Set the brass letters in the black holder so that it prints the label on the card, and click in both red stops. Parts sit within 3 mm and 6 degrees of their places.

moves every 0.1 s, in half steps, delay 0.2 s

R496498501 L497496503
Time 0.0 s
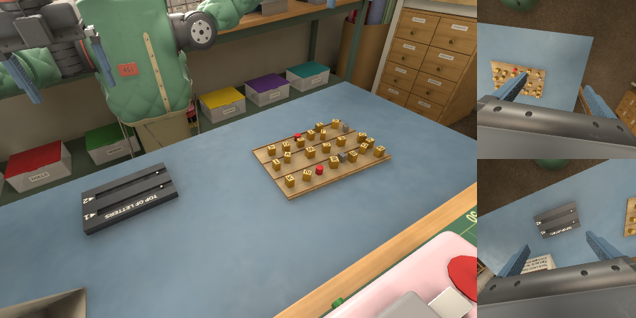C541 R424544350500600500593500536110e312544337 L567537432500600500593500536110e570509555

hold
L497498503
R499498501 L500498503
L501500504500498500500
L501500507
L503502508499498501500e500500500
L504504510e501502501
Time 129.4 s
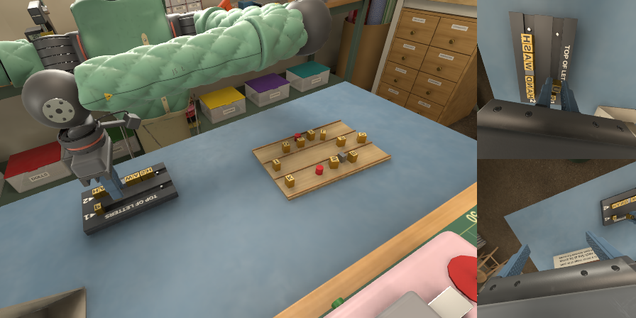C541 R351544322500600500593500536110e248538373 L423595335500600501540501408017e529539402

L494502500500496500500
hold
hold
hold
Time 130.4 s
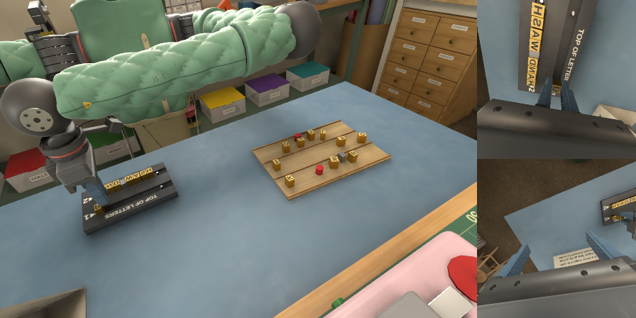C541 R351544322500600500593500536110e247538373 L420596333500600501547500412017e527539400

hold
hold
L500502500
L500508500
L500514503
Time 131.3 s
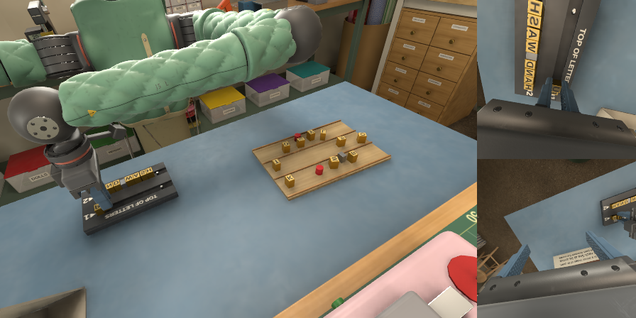C541 R351544322500600500593500536110e247538373 L420601333500600501547500412017e527542400

L499506501
L499502501
L499500501
hold
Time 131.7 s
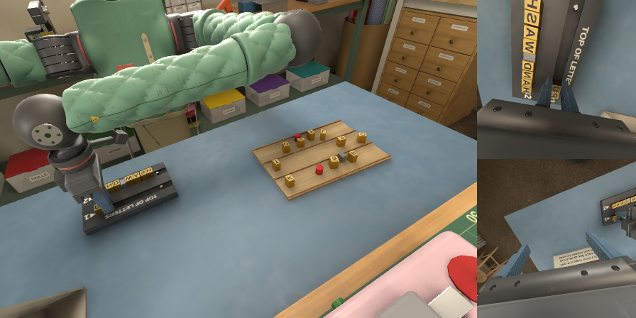C541 R351544322500600500593500536110e247538373 L420603333500600501547500412017e527543400

hold
L501498501
hold
hold
hold
L500496503
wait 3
L501498501500500500515
L501498501500500500509
hold
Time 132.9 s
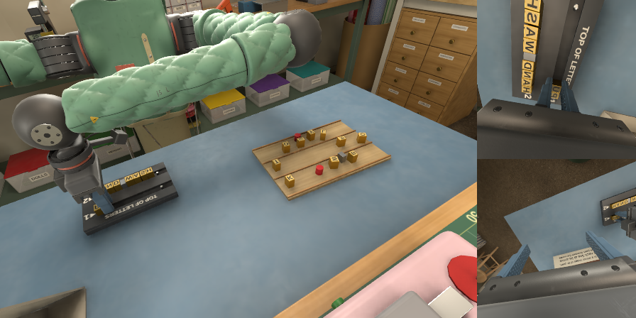C541 R351544322500600500593500536110e247538373 L420603333501600501547500412017e527543400

hold
hold
L501496504
L501494504
L500488503
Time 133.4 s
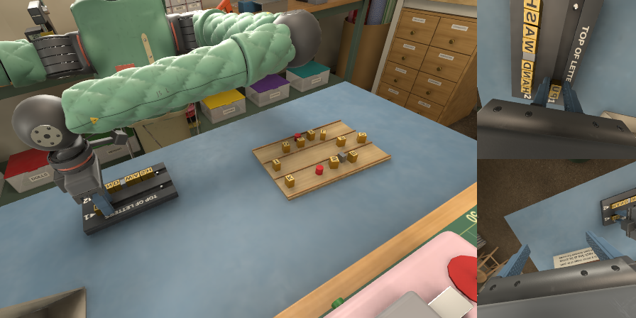C541 R351544322500600500593500536110e247538373 L420603333501600501547501412026e527543400

L499482501
L503472503
L511466506499496501500
L535468513499490501500
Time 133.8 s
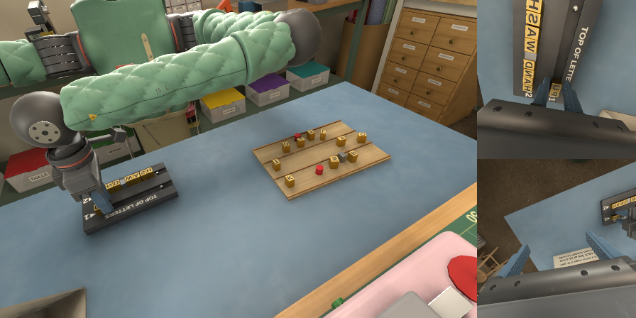C541 R351544322500600500593500536110e247538373 L419601333500600501547500412026e527542400

L562476522500484500500e543492531
L591486531500476500500e561494546
L608494536500470500500e574502559
L616498539500468500500
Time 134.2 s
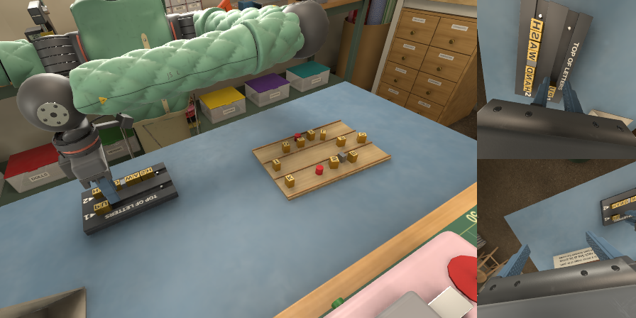C541 R352544322500600500593500536110e248538373 L429595336500600500555500416026e537539408

L618496540500468500500
L616496539501468499500e573508575
L616498539501468499500e567504577
L619496539500468500500e566512582
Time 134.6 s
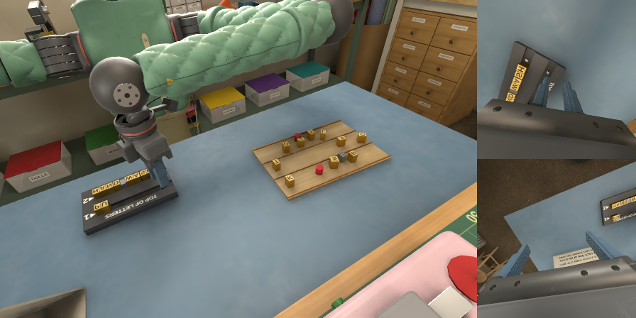C541 R352544322500600500593500536110e247538373 L455595345500600500574500432026e556540426

L619496539500468500500e561514583
L619498539500468500500e557510587
L618498540501468499500
L618496540501468499500
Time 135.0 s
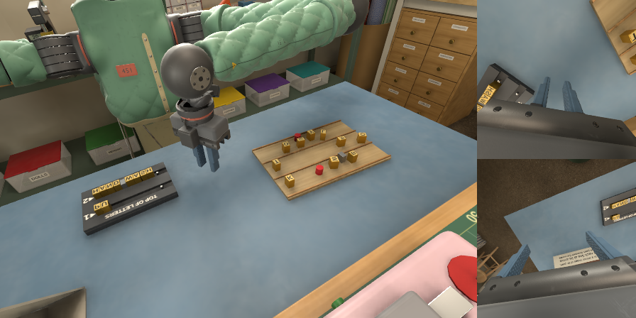C541 R352544322500600500593500536110e247538373 L481595353500600500588500453026e570541447

L616496539500468500500e541512586
L620498540500466500500
L620496540500468500500
L620498540501468499500
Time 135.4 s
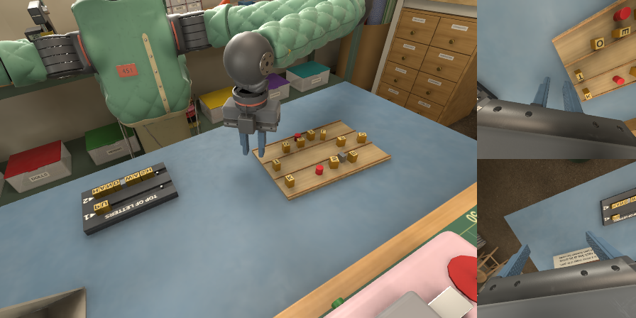C541 R352544322500600500593500536110e247538373 L507595362500600500597500476026e580544469

L619498539501466499500e522512575
L616500539500468500500e516508569
L613502539499470499500
L605506533499472499500
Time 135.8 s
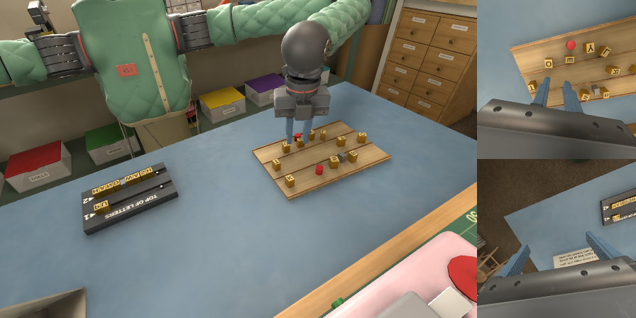C541 R352544322500600500593500536110e247538373 L533595371500600500600500501026e586547488

L586510529500476500500
L561510521501482499500
L535508513501490499500
L517504506
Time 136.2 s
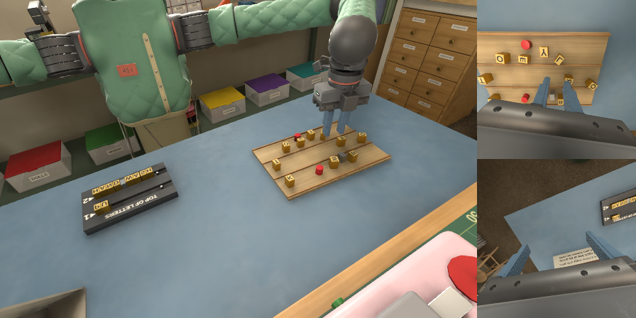C541 R352544323500600500593500536110e247538373 L555597378499600500598500521026e588551500

L506500503499498499500
hold
hold
hold
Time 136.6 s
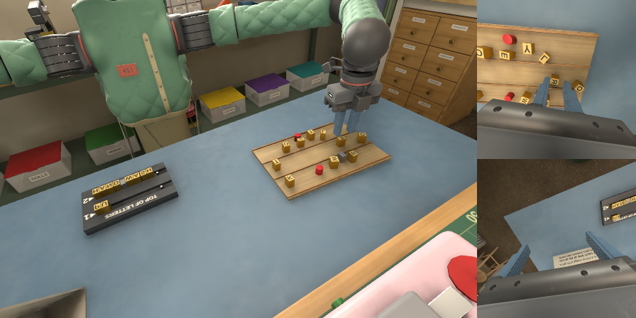C541 R352544322500600500593500536110e247538373 L558598379500600500597500525026e588551502

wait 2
L496498501
hold
L497498500
Le499492490
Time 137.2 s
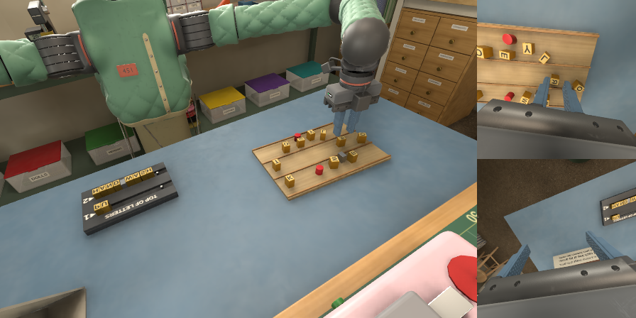C541 R352544323500600500593500536110e247538373 L558598379500600500597500525026e588551502

hold
hold
L500500503
L500506503
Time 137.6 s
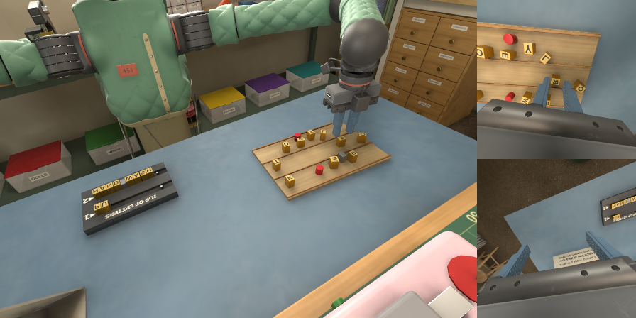C541 R352544323500600500593500536110e247538373 L558598379500600500597500525026e588550502

L500512503
L500518503
L499520501
L499516501
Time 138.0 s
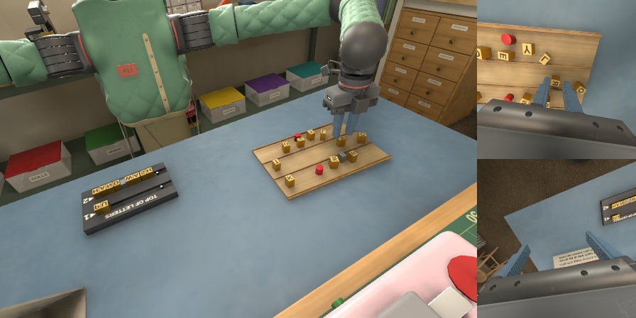C541 R352544323500600500593500536110e247538373 L558601379500600500597500525026e588551502

L499510501
L499504501500500500484
hold
hold
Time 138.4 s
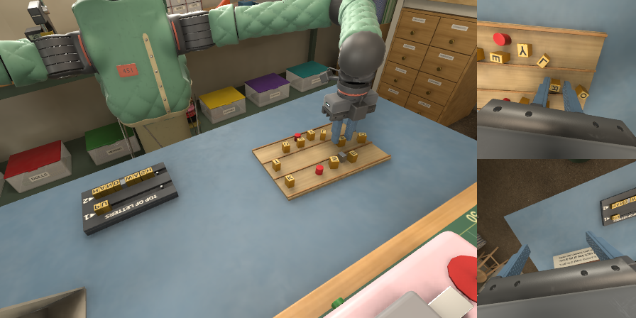C541 R352544323500600500593500536110e247538373 L558605379500600500597500525026e588552502

hold
L499494501
L499484501500500500493
L499472501
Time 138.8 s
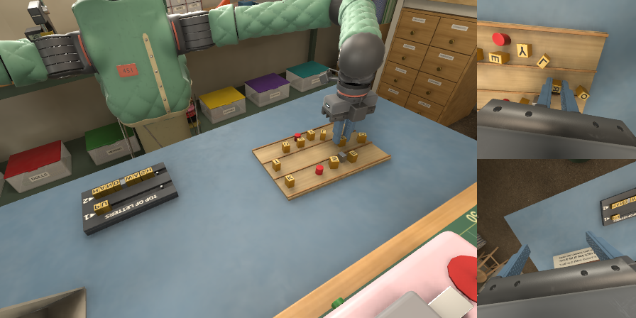C541 R352544323500600500593500536110e247538373 L558605379500600500597500525017e588552502

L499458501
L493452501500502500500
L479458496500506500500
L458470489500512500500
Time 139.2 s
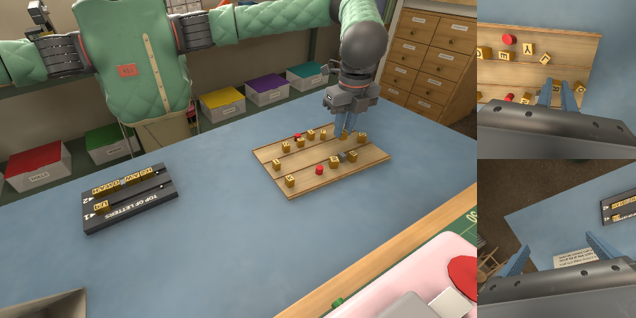C541 R352544323500600500593500536110e247538373 L557597379500600500597500524017e588551501

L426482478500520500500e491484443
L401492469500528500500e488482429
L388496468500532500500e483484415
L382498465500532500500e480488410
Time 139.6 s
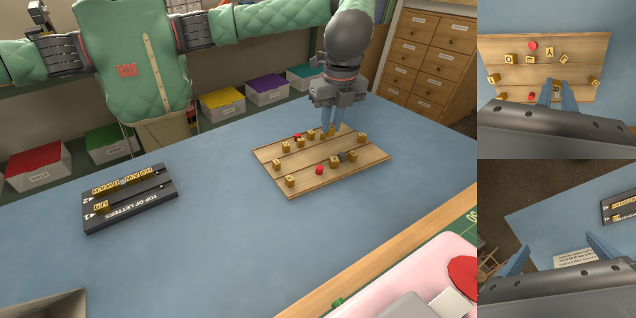C541 R352544323500600500593500536110e247538373 L542593374500600500600500509017e586547492

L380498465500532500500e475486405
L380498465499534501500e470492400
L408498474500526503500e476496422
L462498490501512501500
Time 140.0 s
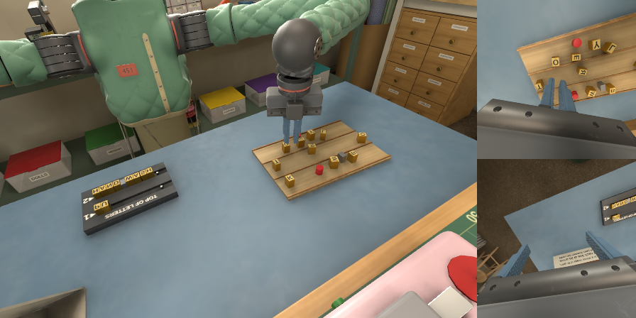C541 R352544322500600500593500536110e247538373 L516593365501600500599499484010e582544473

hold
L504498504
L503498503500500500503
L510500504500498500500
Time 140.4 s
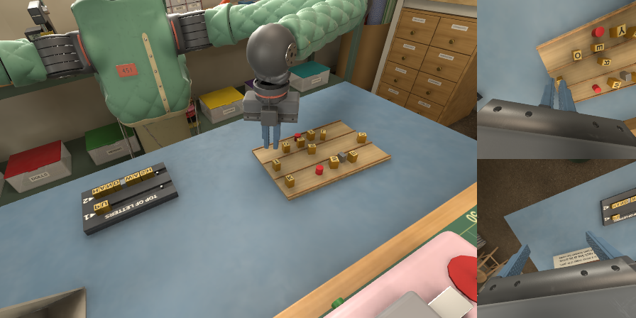C541 R352544323500600500593500536110e247538373 L511593364500600501598500479010e580543469

L528502511500492500510
L558508524500486500500
L581512532500482500505
L592516535500478500500e519516561
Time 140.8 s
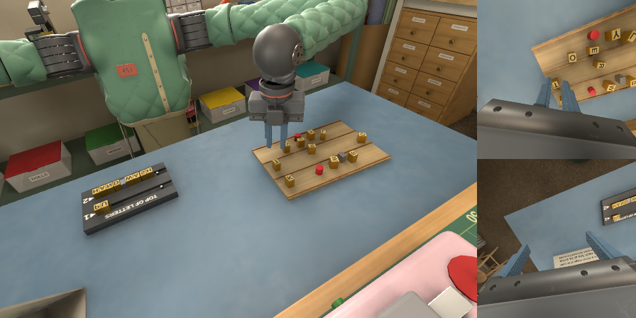C541 R351544322500600500593500536110e247538373 L517594366501600501599500484020e582545474

L585514531499480499500e514512554
L567510524499486499500e510514538
L538504515500492500500e506512520
L517500508e501504504
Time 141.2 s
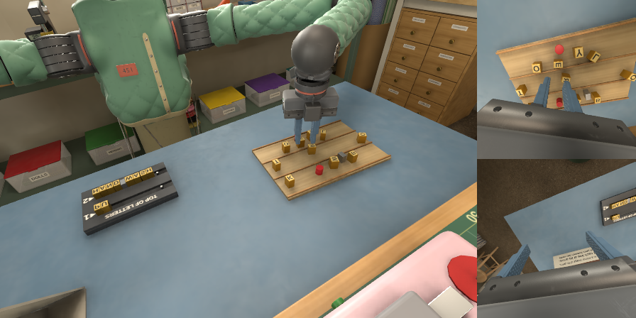C541 R352544323500600500593500536110e247538373 L534598372501600501600499497025e585547486

L506500503500498500500
hold
hold
L500496503
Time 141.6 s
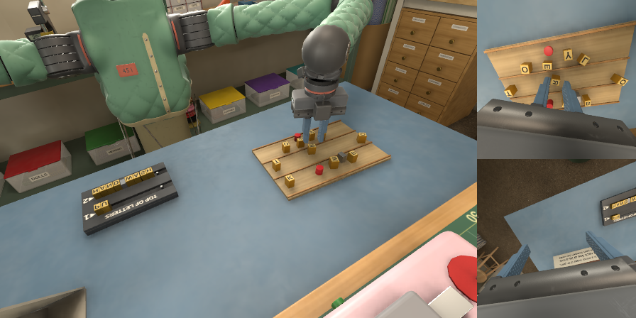C541 R352544322500600500593500536110e247538373 L538598373500600501600500500025e586548490

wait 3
L500498503
hold
hold
L500500503
L499506501500498500500
L499514501
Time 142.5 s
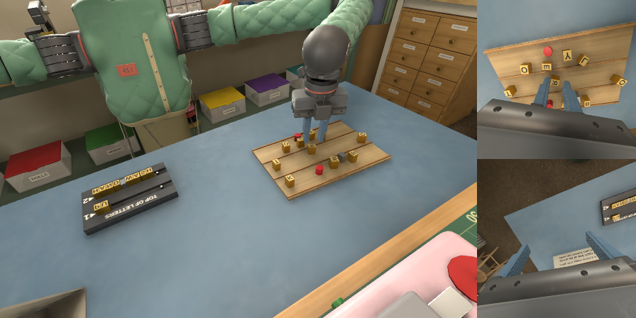C541 R352544322500600500593500536110e247538373 L538599374500600501600500500025e586549490

L499520501
L499520501
L499518501
L500510503
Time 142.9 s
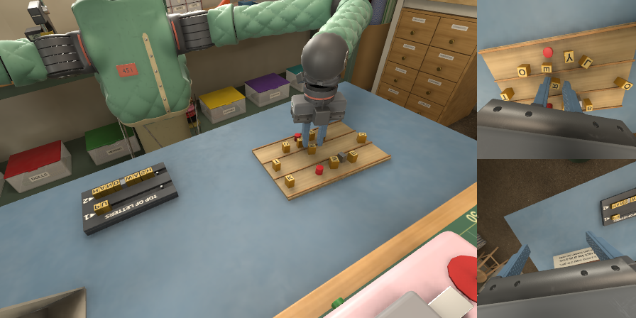C541 R352544322500600500593500536110e247538373 L538603374500600501600500501025e586550490

L500504503500500500485
hold
hold
hold
